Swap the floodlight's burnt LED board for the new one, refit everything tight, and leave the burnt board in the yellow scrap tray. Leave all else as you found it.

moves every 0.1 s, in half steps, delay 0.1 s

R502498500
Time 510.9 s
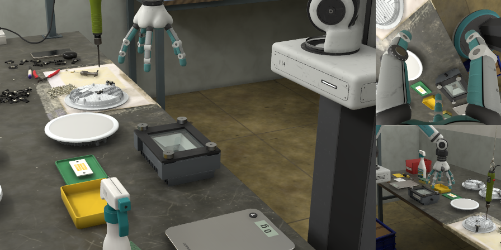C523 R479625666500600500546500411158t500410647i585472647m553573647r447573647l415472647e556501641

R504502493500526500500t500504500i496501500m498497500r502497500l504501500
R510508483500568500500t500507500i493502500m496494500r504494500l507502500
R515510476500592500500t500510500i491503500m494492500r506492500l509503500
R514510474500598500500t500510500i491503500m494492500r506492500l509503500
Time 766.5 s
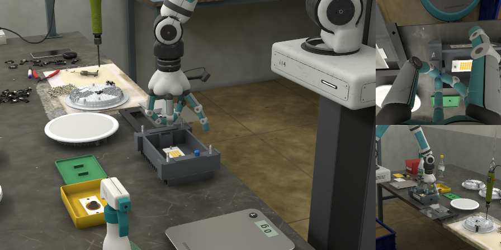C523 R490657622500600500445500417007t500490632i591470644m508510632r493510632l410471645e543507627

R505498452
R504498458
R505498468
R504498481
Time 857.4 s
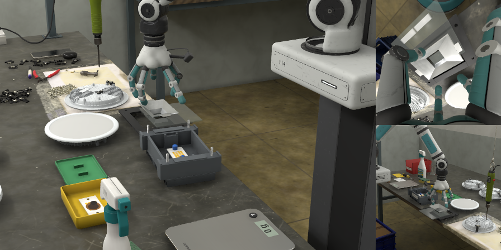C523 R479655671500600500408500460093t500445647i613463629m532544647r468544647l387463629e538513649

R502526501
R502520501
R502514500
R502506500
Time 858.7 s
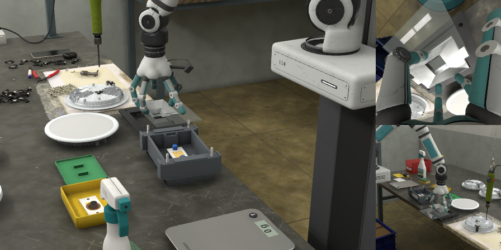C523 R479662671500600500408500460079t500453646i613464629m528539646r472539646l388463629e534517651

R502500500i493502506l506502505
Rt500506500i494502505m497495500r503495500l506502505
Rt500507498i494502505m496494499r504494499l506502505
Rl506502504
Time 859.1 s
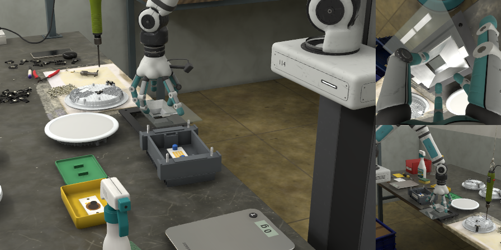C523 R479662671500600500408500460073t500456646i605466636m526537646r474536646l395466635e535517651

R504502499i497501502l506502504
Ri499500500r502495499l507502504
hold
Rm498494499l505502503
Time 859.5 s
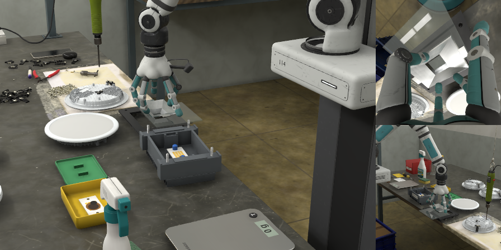C523 R479662671500600500408500460072t500456646i599468641m525536646r475536646l402468640e535517651

R502492500
R502476500
R503456497500502502500
R504438491
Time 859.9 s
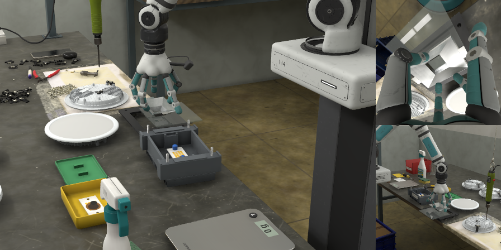C523 R479659671500600500408500460072t500456646i597468642m525536646r475536646l406470642e536516650

R509434477500502500500
R511442460
R514458439500502498500
R518474422500504500500
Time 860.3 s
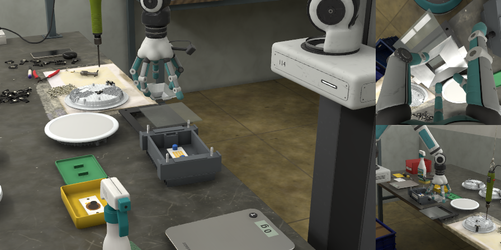C523 R480646664499600500408500462072t500456646i597468642m525536646r475536646l406470642e544508645

R522488410500504500500m499493499r501494499l501500501
R524496406
R524498402500502500500
R524498402500504500500
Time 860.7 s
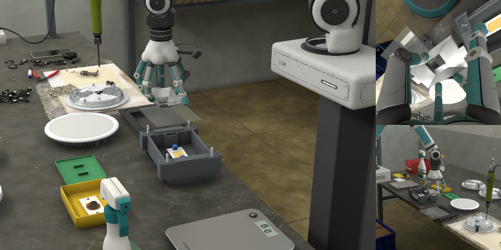C523 R485644644500600501407500464072t500456646i597468642m525536646r475536646l406470643e550504636

R524498402498504499500
R524498404498504499500
R524500404
R523500406498502500500
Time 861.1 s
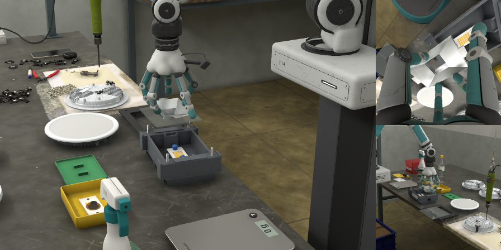C523 R489644625500600501406501467072t500456646i597468642m525536646r475535646l407470643e553502628

R521504417498504500500
R518508430
R513514450
R508520467
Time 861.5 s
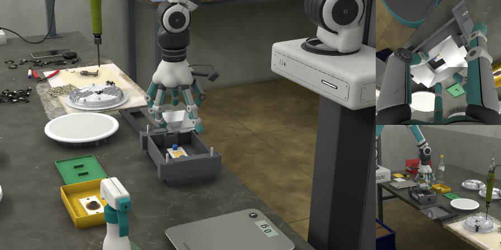C523 R494646605500600501405500469072t500456646i597468642m525536646r475535646l407470643e554502620

R504526483498502500500
R503534495
R502536501m500493499r500494499
R502530501
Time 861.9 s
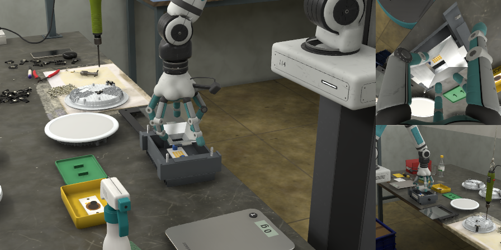C523 R495652601500600500405500470072t500456646i597468642m525536646r475535646l407470643e550504617

R500518502
hold
hold
hold
hold
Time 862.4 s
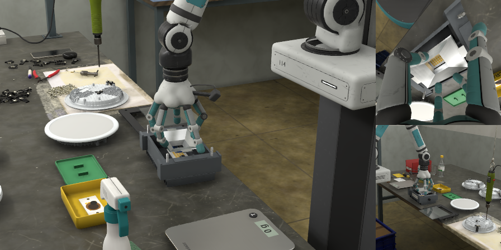C523 R495656601500600500405500470072t500455646i597468642m525535646r475535646l407470643e546506616

R500500502
R501500504
hold
hold
hold
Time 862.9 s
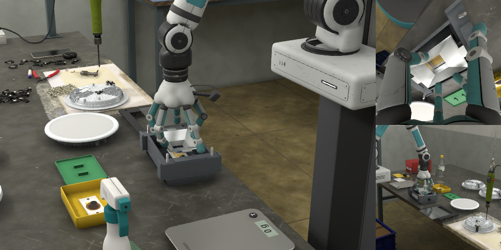C523 R495656602500600500405500470072t500455646i597468642m525535646r475535646l407470643e546506616

Rt500505499i502500499m500496499r499497499l499499499
Rl498499498
Rl497499498
Rr500497500l496499498
Ri501499499l496499498
Rt500503499i501499499m500498500r500498500l497499498
hold
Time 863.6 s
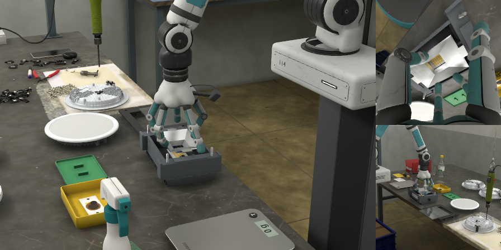C523 R495656602500600500405500470072t500455646i599468641m526535646r474535646l403468641e546506616

Rl498499499
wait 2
Ri509497493l489496490
R500500500500498500500
R498504500i509497493
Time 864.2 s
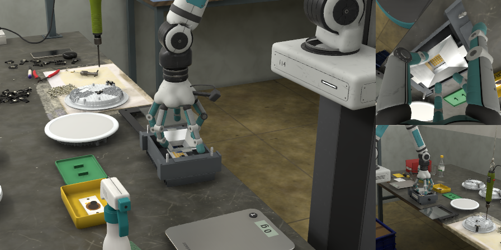C523 R495656602500600500405500470072t500455646i598468641m526535646r474535646l398467638e546506616

R500508502i509497493
R500508502i509497493
R500508502i508498492
R500508502
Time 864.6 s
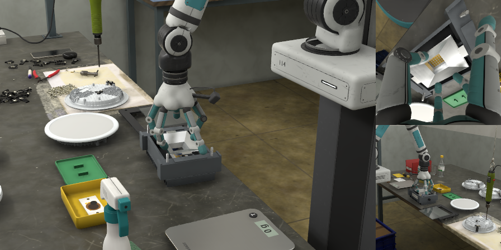C523 R495658602500600500405500469072t500455646i605466636m526535646r474535646l389464630e544508616

R502510501
hold
R500502502
hold
